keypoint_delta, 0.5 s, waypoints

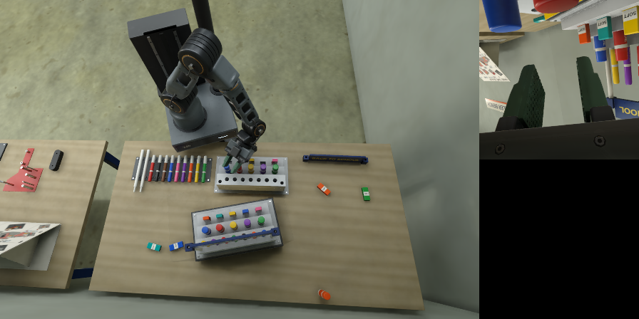R -94 908 338, -52 53 -67, 79 0 -61, 34. Base. Camera 1934, -6 92 38, 100 6 0

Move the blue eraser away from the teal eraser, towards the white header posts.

R361444402538584615539585571 B500500500
